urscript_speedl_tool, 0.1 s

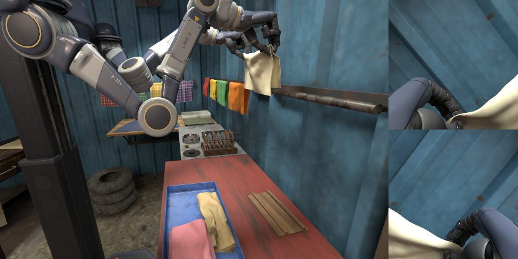R 229 -55 598, 55 82 13, 80 -57 20, 0, tips 17 42 122, 23 56 124, 7 53 125, -10 43 56, -22 41 51. L 207 -54 791, 57 82 -1, -82 57 3, 0, tips 16 -42 123, 24 -55 125, 6 -54 124, -10 -43 56, -22 -42 51. Base. Camera 1290, -1 29 96, 100 5 0

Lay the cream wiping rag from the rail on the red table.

speedl(in_tool([0.013, -0.040, -0.083, 0.00, 0.00, 0.00]), a=5) # right
rq_move(255) # right
set_thumb([0.000, 0.000, 0.000]) # right
set_index([-0.005, -0.014, -0.008]) # right
set_middle([0.000, 0.000, 0.000]) # right
set_ring([0.000, 0.000, 0.000]) # right
set_little([0.000, 0.000, 0.000]) # right
speedl(in_tool([0.006, 0.048, -0.082, 0.08, 0.06, -0.03]), a=5) # left
rq_move(255) # left
set_thumb([0.000, 0.000, 0.000]) # left
set_index([0.000, 0.000, 0.000]) # left
set_middle([0.000, 0.000, 0.000]) # left
set_ring([0.000, 0.000, 0.000]) # left
set_little([0.000, 0.000, 0.000]) # left
set_base([0.000, 0.000, 0.00])
